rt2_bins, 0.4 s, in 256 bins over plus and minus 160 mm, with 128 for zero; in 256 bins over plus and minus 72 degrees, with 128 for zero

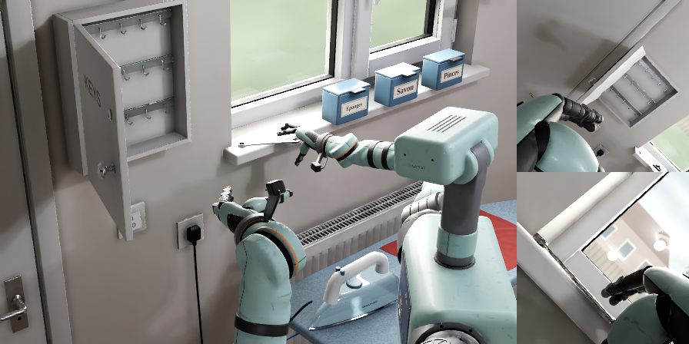R 320 -833 1218, 55 -47 -70, 53 -45 72, 81, tips 13 -8 104, 18 85 105, 3 86 105. L 321 106 1575, -31 -95 -5, -93 30 21, 81, tips 13 10 103, 18 -89 104, 3 -89 105. Camera 217 1198 2167, 8 -89 -45, -100 -9 0

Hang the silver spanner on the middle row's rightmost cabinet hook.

0 129 126 132 122 121 130 24 128 128 127 128 128 127 128 126 128 128 128 128 128 128 128 0 128 128 128 128 128 128 128 128 128
